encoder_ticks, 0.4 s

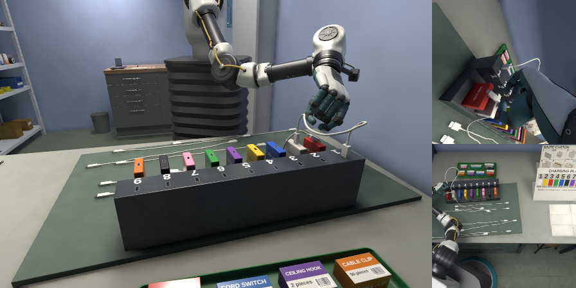R joints 26 30 75 -20 -95 31, 425 -583 153, -45 -28 -85, 53 -85 0, 9, tips 17 30 106, 18 64 108, 6 44 74, -10 40 66, -22 39 59. Torso joints 435. Base. Camera 385 -1169 347, -29 87 -39, 95 31 -2
2348,2392,2896,1821,968,2406,9,17,30,106,18,64,108,6,44,74,-10,40,66,-22,39,59,435,0,0,2048

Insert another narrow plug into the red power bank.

2321,2419,2937,1886,973,2444,9,18,30,107,18,63,108,6,44,73,-10,40,66,-21,40,58,435,0,0,2048
